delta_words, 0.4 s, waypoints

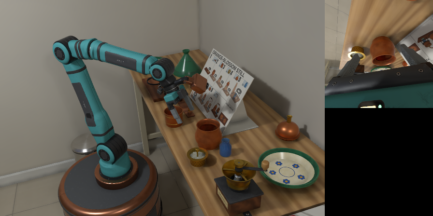R 37 740 1199, 38 90 -23, 50 1 87, 110. Camera 872, -4 50 86, 100 9 0

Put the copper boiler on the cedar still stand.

R right 77 near 41 tipaway 1
